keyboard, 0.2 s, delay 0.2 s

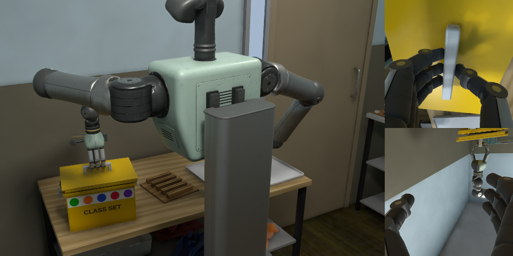R 73 693 1711, -100 0 -1, 1 0 -100, 102, tips 0 -61 145, 23 59 147, 0 59 147, -23 59 147. L -396 723 1527, 2 100 -1, -33 1 94, 10, tips 0 15 144, 23 -13 146, 0 -13 146, -23 -13 146. Base. Camera 963, 0 35 94, 100 1 0

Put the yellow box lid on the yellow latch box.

L> f8 s1 x10
